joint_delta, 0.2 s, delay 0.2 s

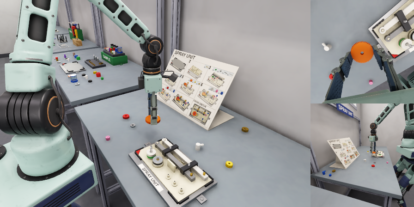R joints -41 26 -51 121 28 45 13, 426 -10 104, 0 0 -100, -64 -77 0, 57. Torso joints 380. Base. Camera -78 -480 525, 66 59 -47, 66 -75 -1

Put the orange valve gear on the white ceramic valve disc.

R501409412620439450464491
